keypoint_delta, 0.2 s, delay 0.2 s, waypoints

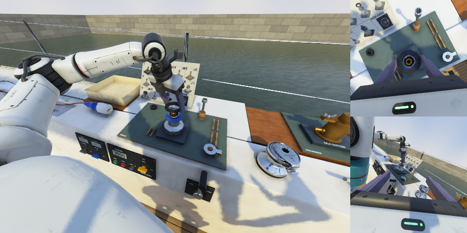R 355 221 -90, -47 7 88, 86 -21 47, 128. L -4 310 443, 21 94 27, 79 0 -62, 83. Base. Head 33 40. Camera 496, 0 65 76, 100 0 0

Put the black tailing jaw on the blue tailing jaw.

R500500500 L499507500496500504504499496 B500500500 E499500
